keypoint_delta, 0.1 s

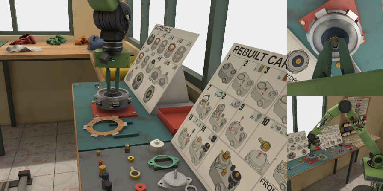R -93 282 833, 0 100 0, -100 0 -6, 16. Base. Camera 1154, 1 33 94, 100 -4 0

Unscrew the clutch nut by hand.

R500500500483500506517500494 B500500500
